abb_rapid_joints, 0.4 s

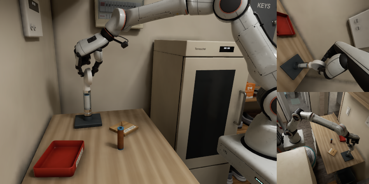R joints 38 27 74 13 45 -86, 694 -434 258, 12 -43 -89, 97 23 2, 12, tips 21 42 176, 22 87 178, 9 64 89, -15 60 79, -31 59 72. Torso joints 510. Base. Camera 653 449 419, -22 -93 -28, -97 23 3
MoveAbsJ [38.0,26.6,74.3,12.9,44.5,-85.7], vmax, fine, tool0;
g_MoveTo 12.0;
Set_thumb [21.3,42.4,176.2];
Set_index [21.8,87.2,178.2];
Set_middle [9.5,64.3,88.7];
Set_ring [-14.6,60.5,79.4];
Set_little [-31.2,59.0,72.0];
Set_torso [510.3];
Set_base [0.0,0.0,0.0];

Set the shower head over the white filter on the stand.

MoveAbsJ [35.1,25.6,76.0,0.4,39.0,-63.8], vmax, fine, tool0;
g_MoveTo 0.0;
Set_thumb [22.2,56.7,172.9];
Set_index [23.9,72.0,173.1];
Set_middle [9.4,64.4,88.6];
Set_ring [-15.0,60.9,78.8];
Set_little [-30.5,58.5,72.6];
Set_base [-0.1,0.1,0.0];
